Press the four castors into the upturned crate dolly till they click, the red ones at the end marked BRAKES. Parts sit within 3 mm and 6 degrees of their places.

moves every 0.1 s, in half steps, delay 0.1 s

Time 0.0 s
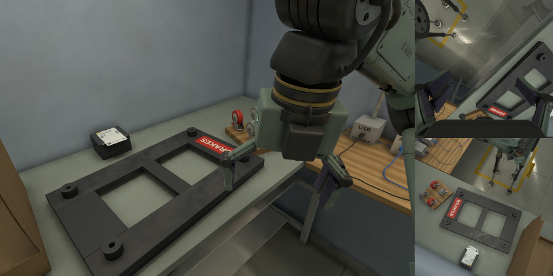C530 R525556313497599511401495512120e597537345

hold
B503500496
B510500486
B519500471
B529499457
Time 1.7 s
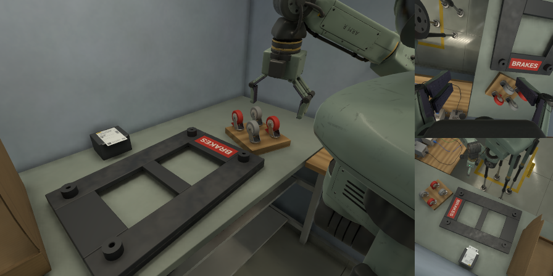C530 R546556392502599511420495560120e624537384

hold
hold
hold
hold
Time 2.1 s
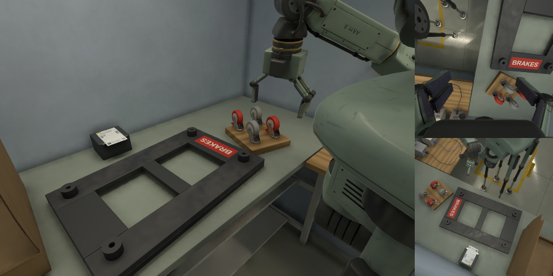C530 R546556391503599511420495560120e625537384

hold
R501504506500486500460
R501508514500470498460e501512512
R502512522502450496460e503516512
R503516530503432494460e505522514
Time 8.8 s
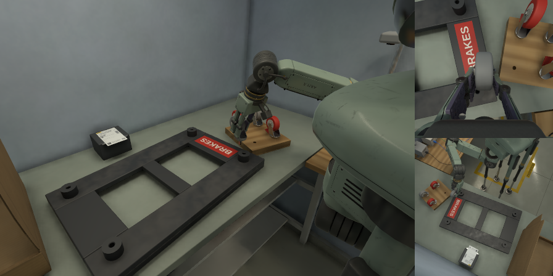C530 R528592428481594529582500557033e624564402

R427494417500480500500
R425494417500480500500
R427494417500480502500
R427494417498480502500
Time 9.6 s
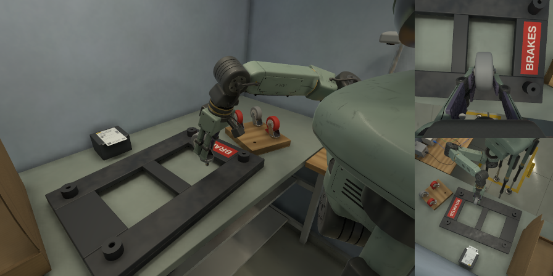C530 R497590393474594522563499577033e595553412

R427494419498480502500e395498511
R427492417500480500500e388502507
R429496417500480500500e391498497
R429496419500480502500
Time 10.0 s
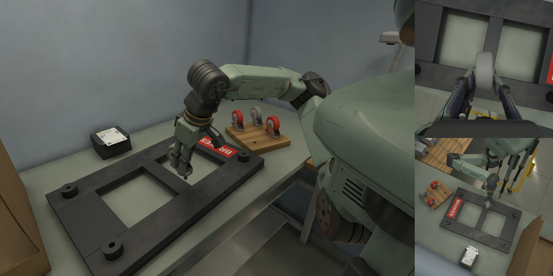C530 R482588376471594518552500585033e572554414

R427492417500480502500e395496481
R429492419500482502500e389512479
R427494417498482500500
R432494421500482500500
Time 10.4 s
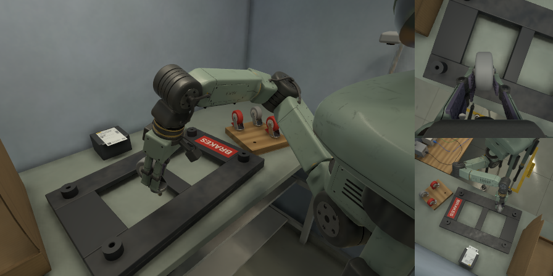C530 R467588359469594514540500592033e549553410

R436494424500482502500
R450496441500484502500
R464496459498488502500
R480496480
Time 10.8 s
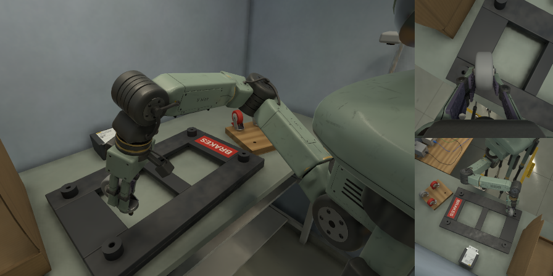C530 R453587343468594510528499596033e532551402

R491496489
R498498496
hold
hold
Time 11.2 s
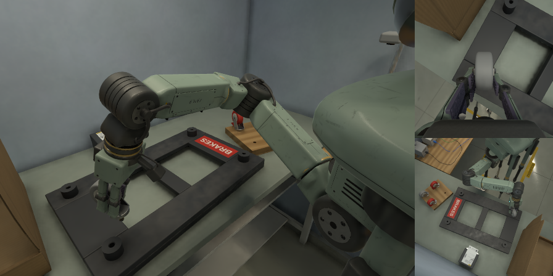C530 R450587340467594508526500597033e529551400

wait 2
R495502486e477518494
R489506469e458528486
R485510455e453520477
R485514453
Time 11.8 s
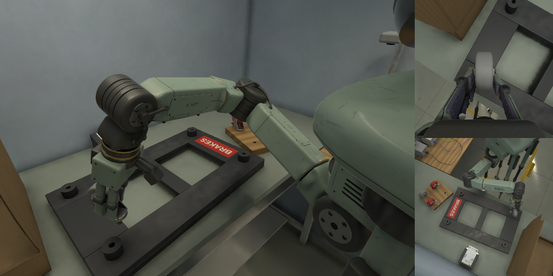C530 R449587337467594508526500597033e525554399

R489520467
R494526482
R499528494
R500530498
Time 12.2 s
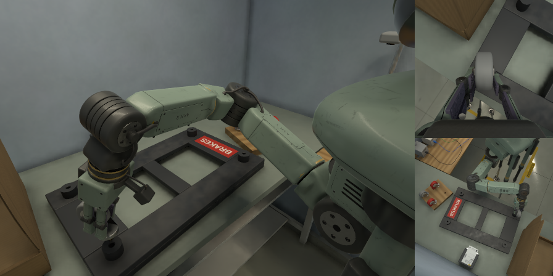C530 R447592330467594509526500597033e519555396

R500532500
R500532502
R500532502
R498530502
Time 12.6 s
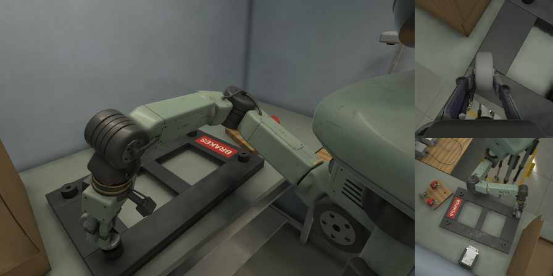C530 R447598330467594508526500597033e519558397

R498534502
R496542502
R496542502
R496536502
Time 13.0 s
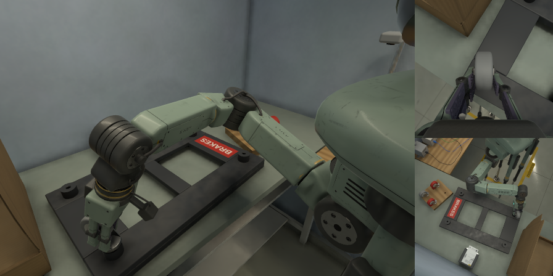C530 R447600330465593509525501597033e519559397

R498518502499500494500
R500502502
R500492502
R500486502
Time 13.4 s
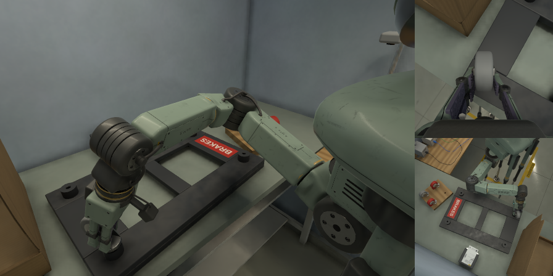C530 R447600330465593509525500597033e519559397

hold
R502486502
hold
hold
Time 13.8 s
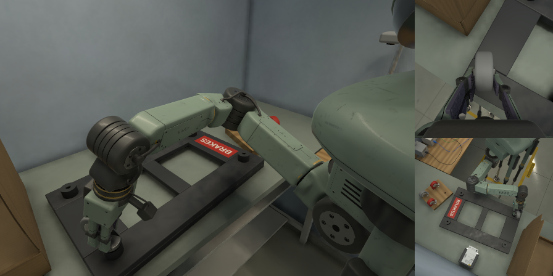C530 R447600330467594509525500597033e519559397

R500490502500500500511
R500492502
hold
hold
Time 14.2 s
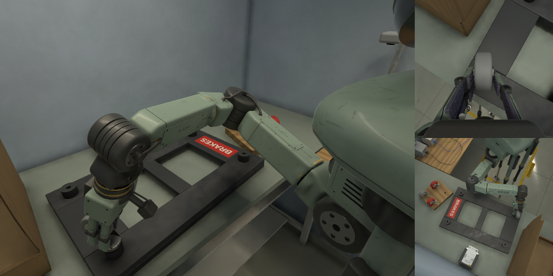C530 R447599330466594508525501597040e520558397

hold
hold
hold
hold
R506482497500500500518
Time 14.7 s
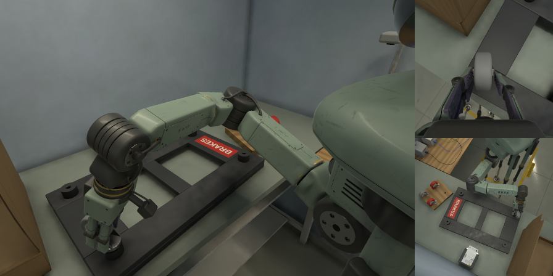C530 R447599330467594509525500597044e519558397

R514462497
R526434495
R536418498
R550418513500504500500
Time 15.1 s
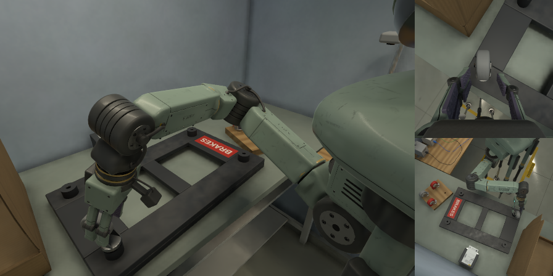C530 R451589329466594508525500597058e521555396

R560432532500508498500e542478518
R570458553500512498500
R574482571500516498500
R577498581500518498500
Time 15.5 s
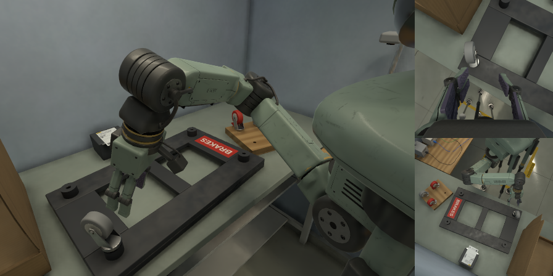C530 R464577337467594510531501595062e530550400

R579506584500518498500
R579508584500518498500
R575508583500516498500e600518538
R577508585502516498500e616510530
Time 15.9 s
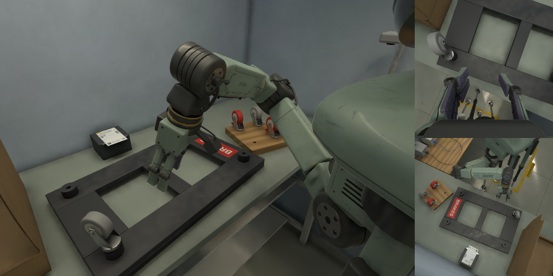C530 R480577354469594514543501590062e548554411

R577508583500518498500e617510520
R577508585500518496500e628506511
R577508587500518496500e627510503
R577506585500518498500e632504489
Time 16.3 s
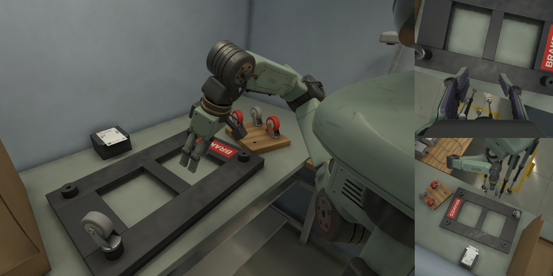C530 R496579372472594517553501585062e573556415

R575506581500516498500e623512483
R577506583500516498500e624508471
R577508583500518498500e622500457
R575506581500518498500e610502453
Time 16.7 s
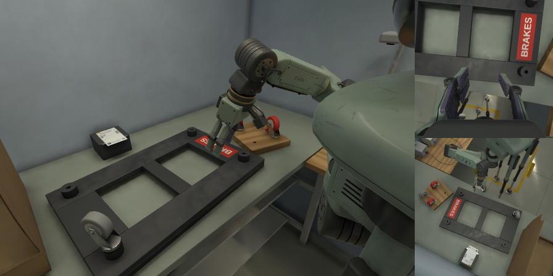C530 R512580389474595520563501578062e600559412

R575506581500516498500e594518458
R577506583500516500500e587514451
R575506583502518500500e578512452
R575504581502518498500e569504449
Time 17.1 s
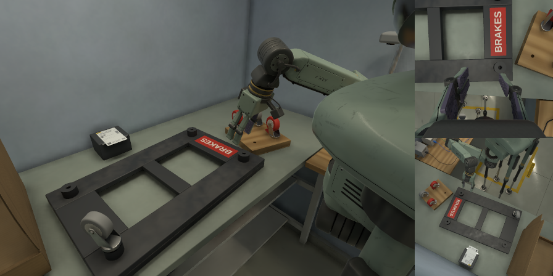C530 R528582407477595522572501569062e622561402

R575506581500516498500e561500448
R577506583500516498500e552508455
R577504583500518498500
R575506583502518498500
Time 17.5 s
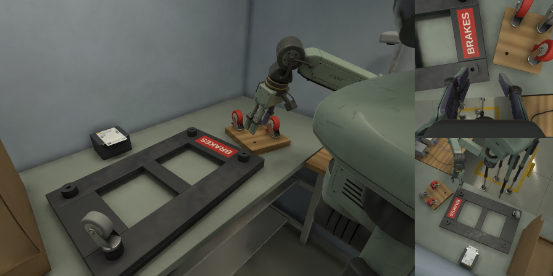C530 R544583424481595524580501560062e635563392

R577506583502518500500
R575506581500516500500
R575506581500516498500e518494476
R570506577502516498500e515474470
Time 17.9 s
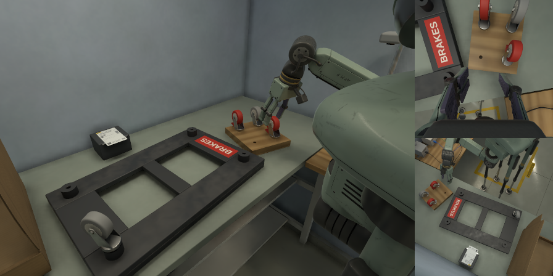C530 R560584441484595526587501550062e640568388

R565504570502516498500e510480479
R547502551502512498500
R528502533
R510500515502502500500
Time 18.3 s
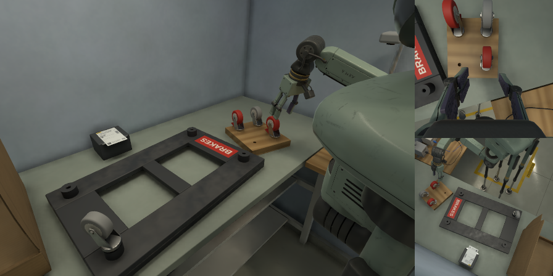C530 R572585454487595527591500542062e643565384

hold
R498500500
hold
hold
hold
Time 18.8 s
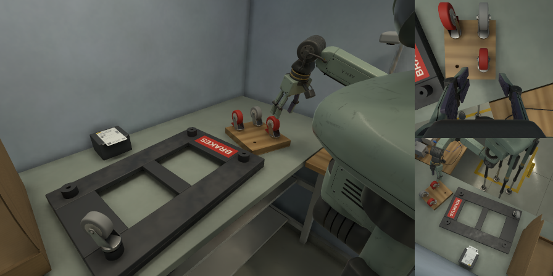C530 R573585455487595528591500541062e643565384

R498514504
R495534511
R492558517
R490572521
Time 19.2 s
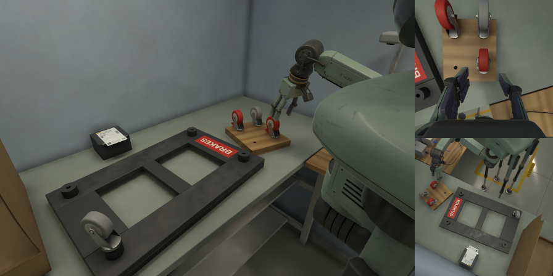C530 R572590456488595528591500541062e643567385

R490576521
R492566519500500500460
R495546515500500500460
R495532509500500500460
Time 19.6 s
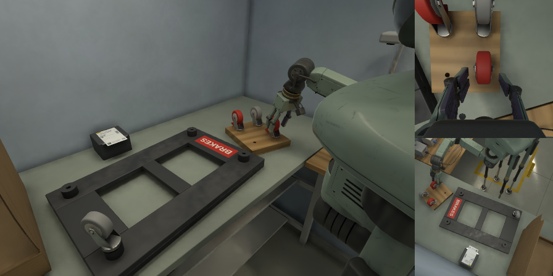C530 R571604461488595528591500541060e643574387

R496520504500500500460
R498510502500500500460
R500504502500500500460
R500498500500500500467
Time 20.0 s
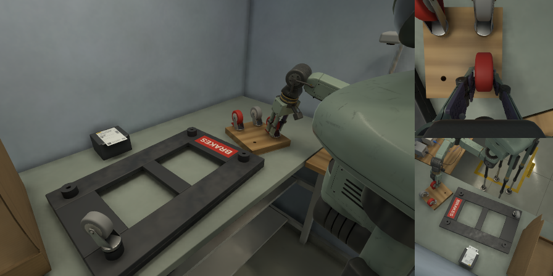C530 R570608461488595528591500541033e643576388

R500484500
R500464500
R500442500
R500432500
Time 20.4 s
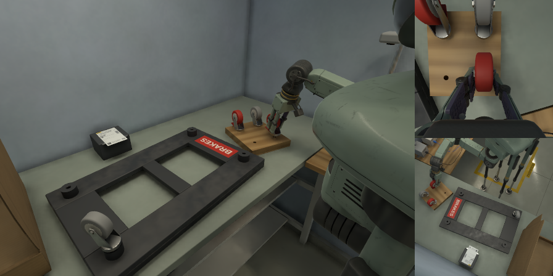C530 R570603462488595527591500541033e642574388

R500444500
R500462500
R500482500
hold
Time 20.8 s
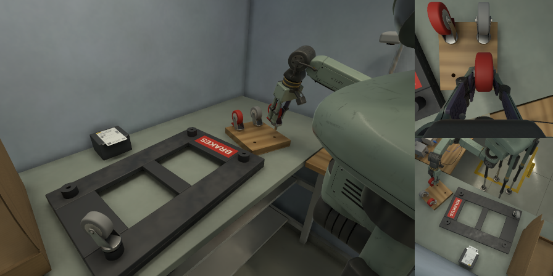C530 R570593462488595528591500541033e640569389

hold
R491498487
R479494472500498500500
R465490453
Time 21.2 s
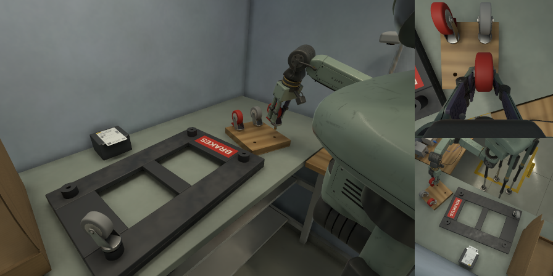C530 R569593460488595528591500541033e640568389

R454490438500496500500
R444488427500494500500
R438486422500494500500
R438486422498494500500
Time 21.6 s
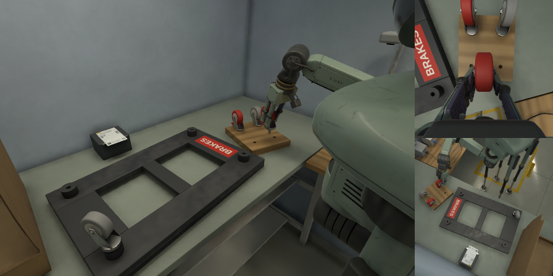C530 R559590447487595528590499544033e640565388

R438488422498494502500
R440488426500494502500
R447488433500496500500
R458490446498496500500
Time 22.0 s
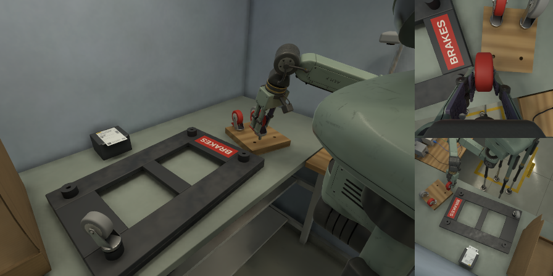C530 R546588431486595528588499548033e637561389

R472494465
R486496481
R493496493
R498498498
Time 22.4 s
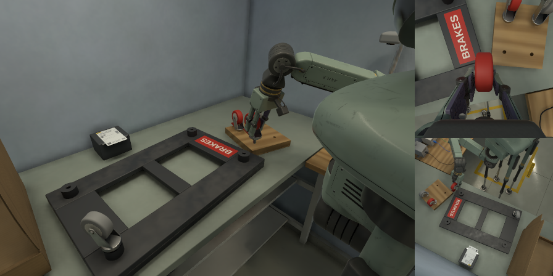C530 R541587424485595526587500549033e634558391

hold
hold
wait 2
R483502492
R466506481
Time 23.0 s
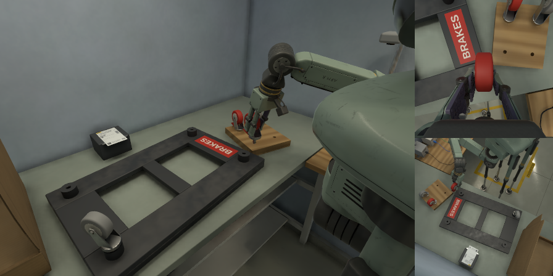C530 R540587424485595526587500549033e633558391

R458514478502498500500
R462520480
R476526486
R489530493
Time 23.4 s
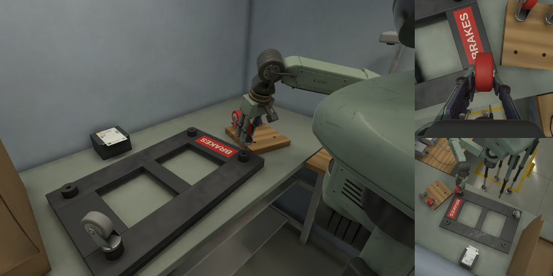C530 R532591420485595527587499549033e629555394

R498534498
R502534500
R502536500
R500534502
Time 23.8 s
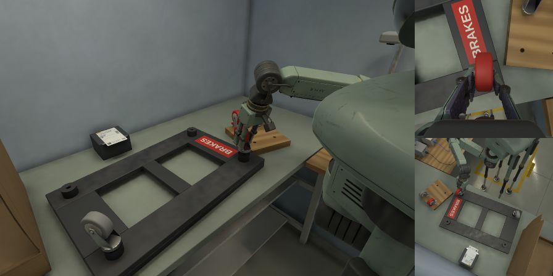C530 R532598419485595527587500549033e629558395

R498532502
R498536504
R498538504
R500534504
